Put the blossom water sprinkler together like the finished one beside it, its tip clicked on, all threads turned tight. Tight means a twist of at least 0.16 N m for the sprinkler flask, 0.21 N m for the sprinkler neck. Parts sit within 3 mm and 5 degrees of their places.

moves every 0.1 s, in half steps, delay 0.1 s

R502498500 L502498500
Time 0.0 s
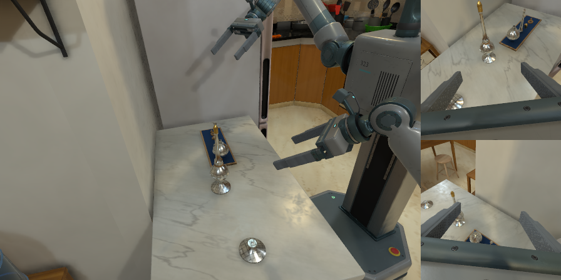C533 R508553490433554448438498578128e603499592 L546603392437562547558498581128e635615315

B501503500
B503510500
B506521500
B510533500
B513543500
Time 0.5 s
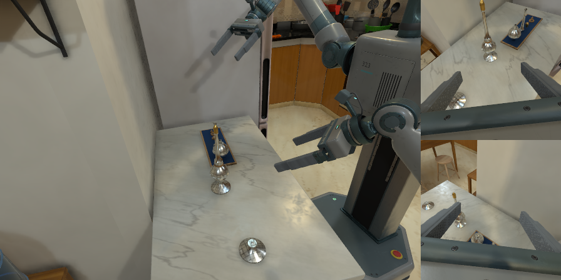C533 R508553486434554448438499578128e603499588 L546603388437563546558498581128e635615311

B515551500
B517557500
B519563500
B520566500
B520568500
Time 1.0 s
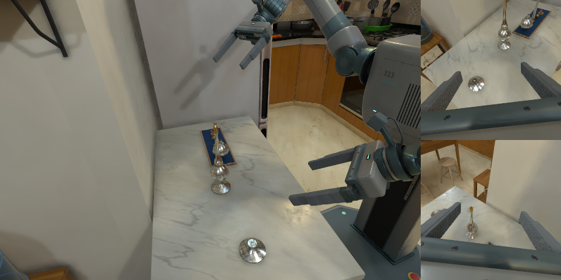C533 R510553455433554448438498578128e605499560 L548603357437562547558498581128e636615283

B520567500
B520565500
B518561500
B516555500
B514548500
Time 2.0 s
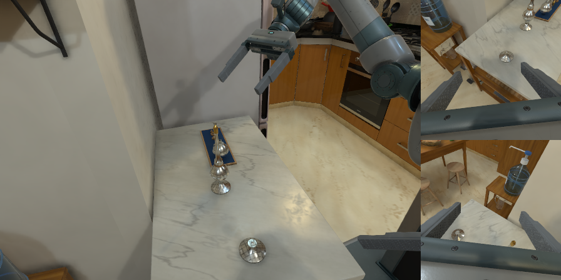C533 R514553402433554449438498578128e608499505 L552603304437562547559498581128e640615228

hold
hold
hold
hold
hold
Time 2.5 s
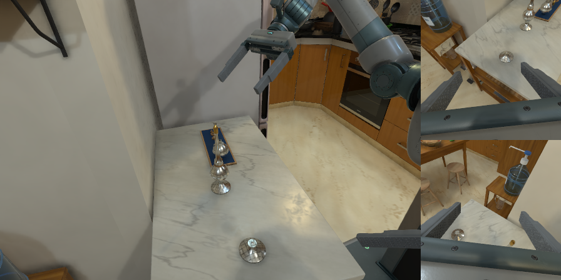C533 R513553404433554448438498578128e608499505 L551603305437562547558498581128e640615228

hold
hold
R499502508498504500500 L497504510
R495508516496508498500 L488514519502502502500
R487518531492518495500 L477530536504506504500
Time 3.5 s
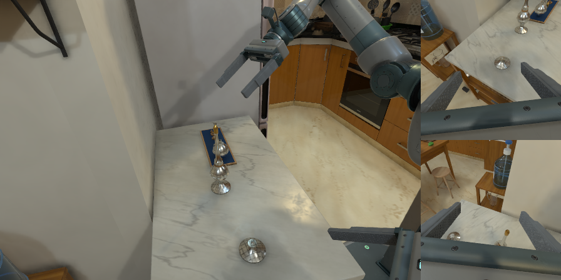C533 R508561415427554459456509589128e606505510 L542614319439558554564498576128e634625236

R470550578483544489500 L441572592507514509500
R472550576483544489500e476554524 L443572590505514510492
R474552576483542487500e478556524 L443572590505514510500
R476556574481540486500e480558524 L443572590507514511484
R482560571479538486500 L445572586507512509500
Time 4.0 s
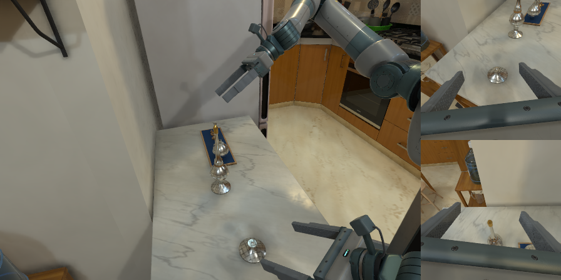C533 R501573433422557476490526596128e602520518 L528631340442551563573499568110e627639255

R487566567475538486500 L449572580505512508494
R493572564473536484500 L459568565506508506500
R495576562471534484500 L468560550504506506500
R499578558469532483500 L482546529504504504500
R500578556469532483500 L491532515
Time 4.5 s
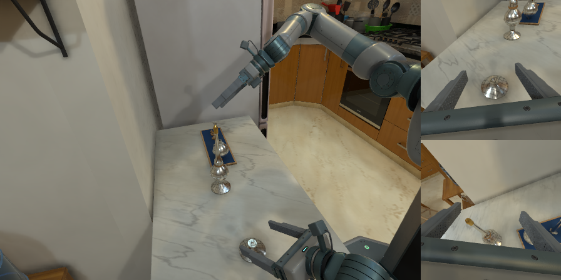C533 R498587445423562484516542589128e601532523 L519645353444546569577500563104e624645265

R502578556469532483500 L498518504
R499578558471534484500 L502506500500500500500
R502578556471534484500
R500576556471534484500
R500568548476532480500
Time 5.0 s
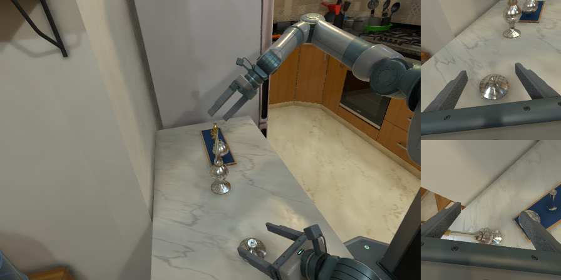C533 R498604458428568487541558571128e604542527 L519648355444545569578500563104e625647267

R501558540480532478495
R502546530484534473500
R500536522488534471496
R501528514491534467500
R503524512493532467497
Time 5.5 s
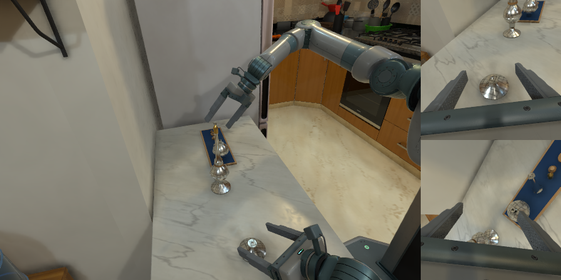C533 R497616465440580495569555547119e599551527 L519648354444545569578500563104e625647267

R505524512493532467500e433678481
R507524513493532467496e429684464 L502498500
R507522509493532465500
R506520504493532465497
R506518504493532465500
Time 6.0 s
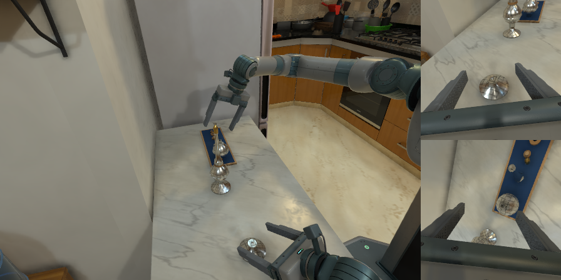C533 R498621468459591500588539528109e588578523 L518648355444546569578500563104e625647267

R506518504495534467496e436550449
R506518504495534467500e443520457
R506518506495532467497e449500464
R506520506495530467500e456490470
R506524506494528469500e462492473
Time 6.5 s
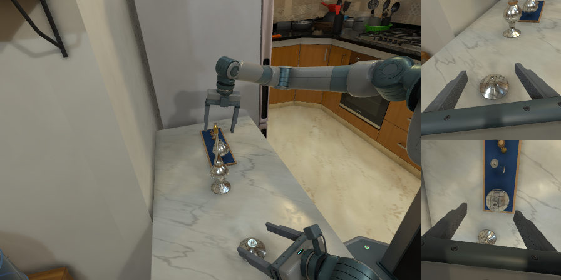C533 R498626469484599502599516504102e576589514 L518648355444545569578500563104e625647267

R504528504496524476500e468498475
R504530502495520482500e481502484
R504526500e489500491
R504520500498508494500e496496498
R504512500
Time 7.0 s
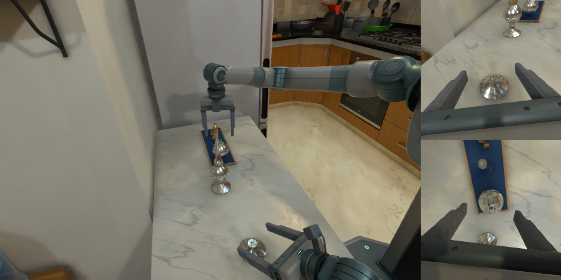C533 R498632470500600500599500489102e571588510 L518648355444545569578500563104e625647267

hold
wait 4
R504496498 L504496498
R504494496
hold
hold
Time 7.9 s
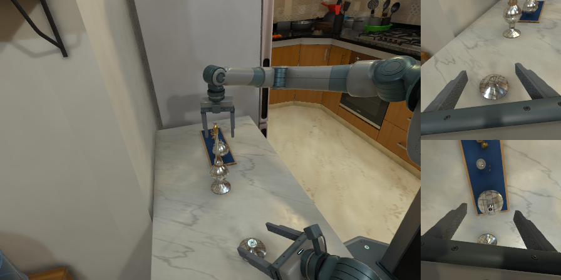C533 R499633470500600500599500488102e571587510 L519648355444545569578500563104e625647267

hold
hold
R502510500500500500496 L500510504500500500496
R502524500500500502493 L495524508500500500493
R502548500 L491544513
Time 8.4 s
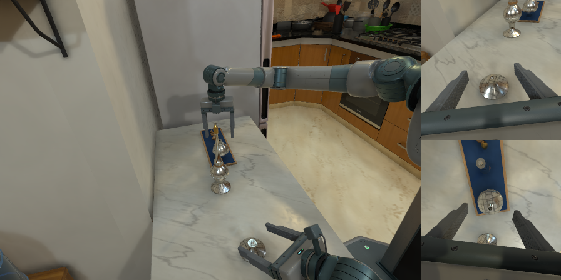C533 R499634470500600500599500488095e571587510 L519649355444545569578500563097e625647267

R500564498 L489556513
R500578498 L491558511
R500580498 L496552506
R502570498 L500536502
R502556498 L502520500
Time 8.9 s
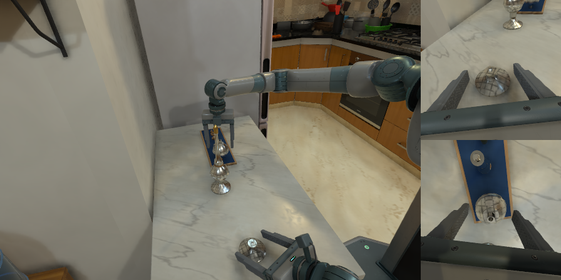C533 R498649470500600500599500488095e572591511 L516660357444546569578500563097e626650270

R502536500 L502510498
R502520500
R502508500
hold
hold
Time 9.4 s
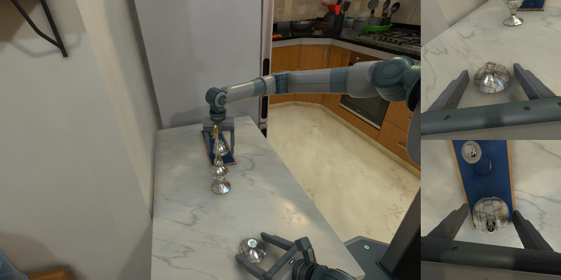C533 R498656470500600500599500488095e573593511 L516662357444545569578500563097e627651271

R502498498500498500460 L502496500500500500460
R502498498500498500460 L502496500500500500460
R502496498500500500460 L502496500500500500460
R504496498500500500490 L502496500500500500490
R504496498500500500490 L502496498500500502490
R504496498500500500490 L502496498500500502490
hold
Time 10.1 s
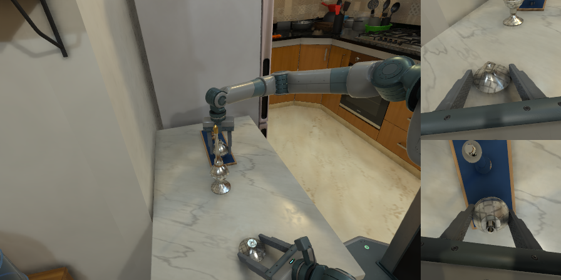C533 R498656470500600500599500488071e573593511 L516662357444546569578500563079e627651271

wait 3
R502492500
R502484498
R502466498
R507450493
R513432483500496500500
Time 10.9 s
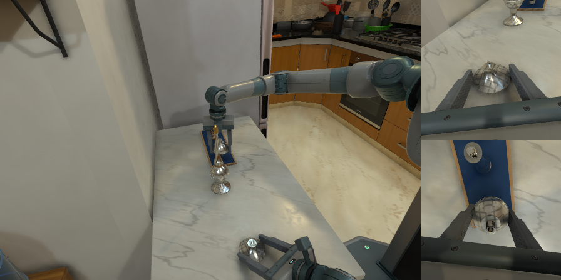C533 R498652469500600500599500488071e573592511 L516662357444546569578500563079e627651271

R523420468502492500500
R534414449500488500500
R546412431500484500500
R555414418500482500500e477480486
R559416410500480500500e473466486
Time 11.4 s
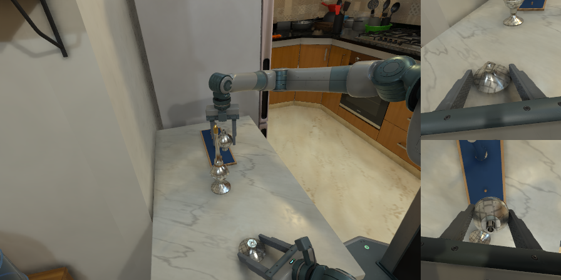C533 R504637460499600500600501496071e571589510 L516662357444546569578500563079e627651271

R562418407500480498500e467450483
R562422405498478498500e464450477
R558430400498478498500e458448471
R551440394498476498500e449448458
R543454383500476500500e442454449 L504498500
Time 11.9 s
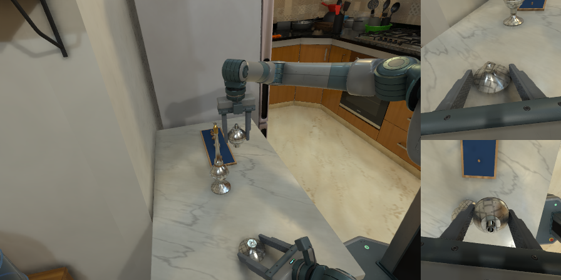C533 R516621441499600500599501511071e565580507 L516662357444546569578500563079e627650271

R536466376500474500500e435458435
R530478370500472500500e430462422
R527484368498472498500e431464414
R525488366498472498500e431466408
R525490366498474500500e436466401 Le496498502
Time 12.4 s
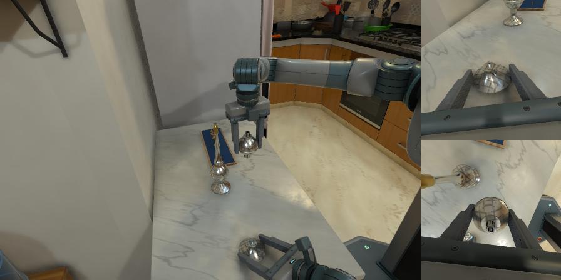C533 R523616415500600501595500530071e552571493 L516662357444546569578500563079e627651271

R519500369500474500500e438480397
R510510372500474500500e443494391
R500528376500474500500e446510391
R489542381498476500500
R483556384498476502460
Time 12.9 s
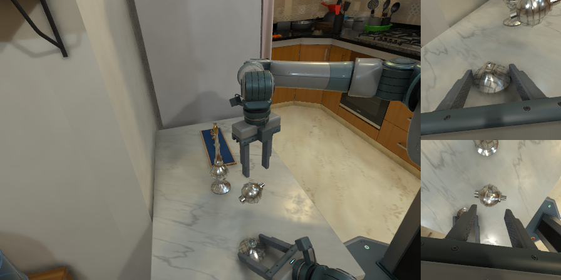C533 R524619385500600501587499549061e537568467 L516662357444546569578500563079e627651271

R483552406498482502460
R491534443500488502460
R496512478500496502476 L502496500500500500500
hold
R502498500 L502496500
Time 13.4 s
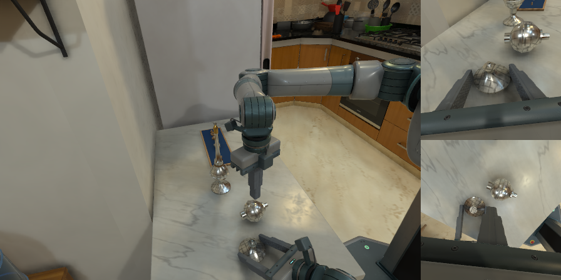C533 R522626373500600501583499556000e534571456 L516662357444546569578500563079e627651271

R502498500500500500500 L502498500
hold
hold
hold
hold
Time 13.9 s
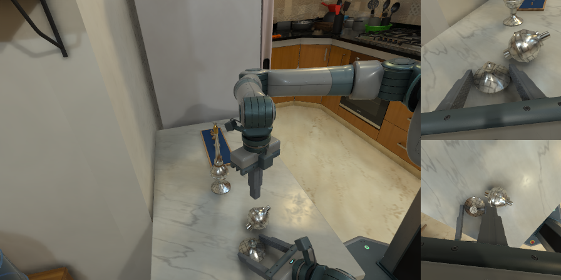C533 R522626373500600501582500557000e534572456 L516662357444546569578500563079e627651271

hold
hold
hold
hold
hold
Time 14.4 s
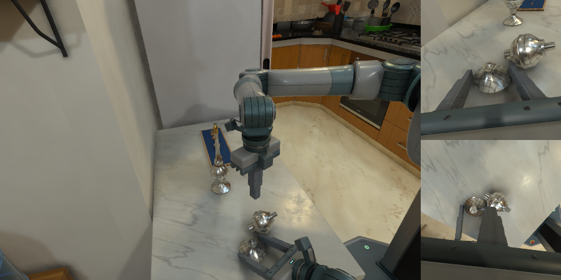C533 R522626373500600501583500556000e534572456 L516662357444546569578500563079e627651271

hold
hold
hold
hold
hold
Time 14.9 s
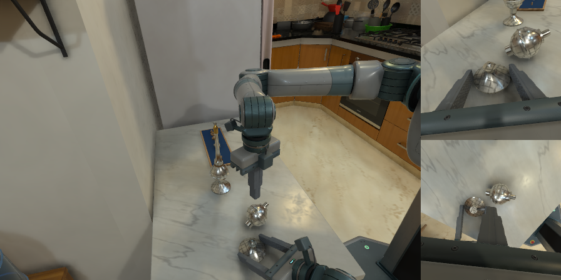C533 R522626373500600501583500556000e534572456 L516662357444546569578500563079e627651271

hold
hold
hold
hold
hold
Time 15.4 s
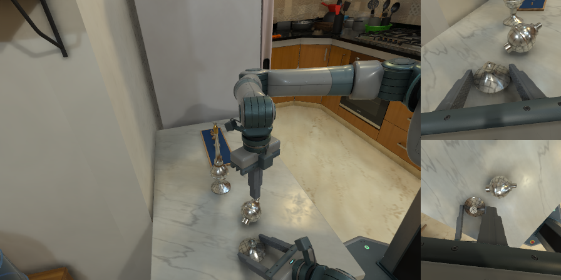C533 R522626373500600501583500556000e534572456 L516662357444546569578500563079e627651271

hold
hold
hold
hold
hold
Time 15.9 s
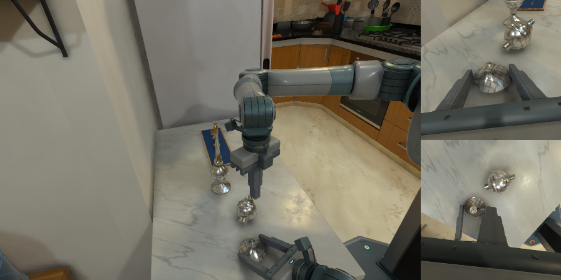C533 R522626373500600501583500556000e534572456 L516662357444546569578500563079e627651271

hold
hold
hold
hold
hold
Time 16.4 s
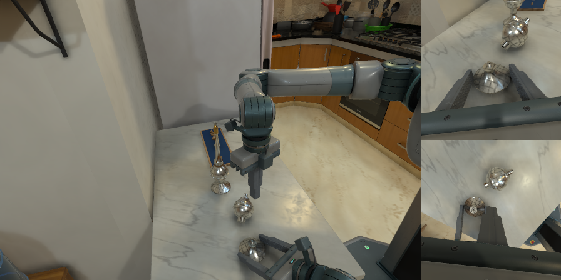C533 R522626373500600501583500556000e534572456 L516662357444546569578500563079e627651271

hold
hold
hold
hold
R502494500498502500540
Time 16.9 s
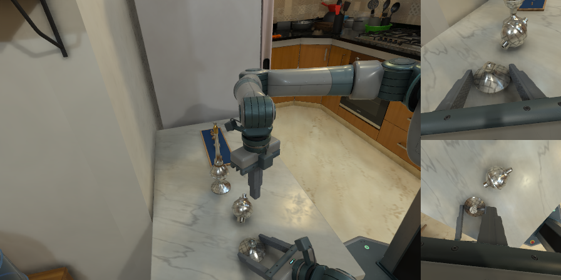C533 R522626373500600501583500556000e534572456 L516662357444546569578500563079e627651271

R502492500496504500540
R500494502492512499540
R498502506488518499540
R495512510482526499540
R495520514476532496524
